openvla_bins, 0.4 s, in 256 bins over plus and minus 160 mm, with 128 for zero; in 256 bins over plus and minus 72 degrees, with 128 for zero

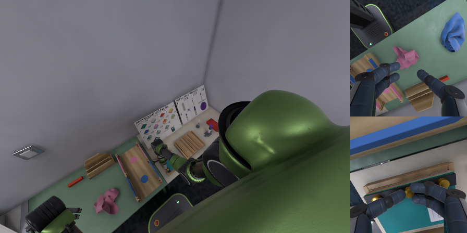R -97 398 985, 0 63 78, -47 -69 56, 8, tips 0 -14 129, 12 11 131, -12 12 131. L -498 469 558, 0 64 77, -100 5 -4, 32, tips 0 25 145, 12 -24 147, -12 -24 147. Base. Head -39 50. Camera 1814, 0 -64 -77

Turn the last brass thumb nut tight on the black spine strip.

127 128 128 128 186 198 0 128 128 128 128 128 128 128 128 128 128 128 128 128 128 128 64 128 128 128 128 128 128 128 128 128 128 128 128 128 128
